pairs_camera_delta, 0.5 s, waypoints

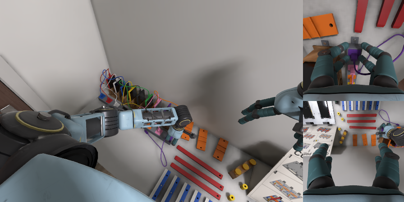R 319 72 386, 0 63 78, -82 -44 36, 112, tips 19 -66 131, 19 66 131, -19 66 131, -19 -66 131. L 115 194 765, -5 61 79, -52 66 -54, 26, tips 19 24 131, 19 -18 131, -19 -17 131, -19 21 131. Base. Camera 772, 0 -63 -78

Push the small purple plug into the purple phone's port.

R: position x=+0 y=+0 z=+0 | L: position x=-43 y=-25 z=-69 rotation rx=-3.3 ry=+9.8 rz=-12.2 grip=-9 thumb thumb_x=+0 thumb_y=-8 thumb_z=-1 index index_x=+0 index_y=+6 index_z=-2 middle middle_x=+0 middle_y=+5 middle_z=-2 ring ring_x=+0 ring_y=-9 ring_z=-2 | base forward=+0 left=+0 turn_left=+0.0
